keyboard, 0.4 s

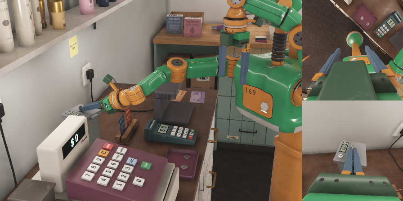R -252 581 1279, -83 37 41, 44 -1 90, 1. L 231 397 1080, 0 100 0, -52 0 86, 80. Camera 728, -1 40 92, 100 2 0

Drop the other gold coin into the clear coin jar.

R> f2 x1
